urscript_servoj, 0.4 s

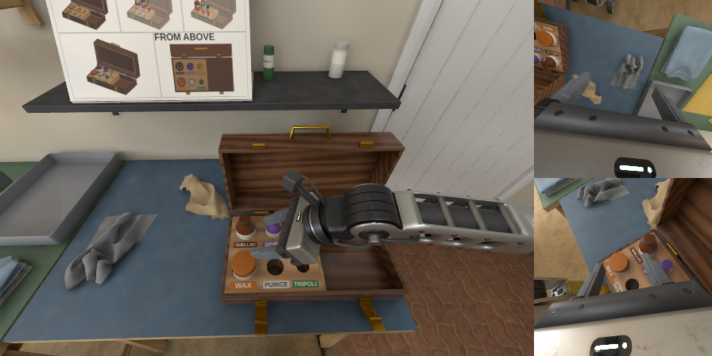R joints 58 46 -82 133 -128 49 17, 330 5 187, 22 68 -70, 95 -31 0, 66. L joints 168 87 -136 120 109 -115 37, 291 385 382, 0 0 -100, -3 100 0, 110. Torso joints 484. Base. Head 0 45. Camera 121 0 559, 71 0 -71, 0 -100 0
servoj([1.0140, 0.7994, -1.4278, 2.3191, -2.2362, 0.8583, 0.2911]) # right
rq_move(102) # right
servoj([2.9273, 1.5253, -2.3810, 2.0858, 1.9064, -2.0117, 0.6400]) # left
rq_move(0) # left
set_torso([0.484])
set_base([0.000, 0.000, 0.0000])
set_head([0.0007, 0.7870])

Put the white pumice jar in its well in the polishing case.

servoj([1.1543, 0.9688, -1.2833, 2.3843, -1.9728, 0.8925, 0.2648]) # right
rq_move(109) # right
set_head([0.0013, 0.7851])
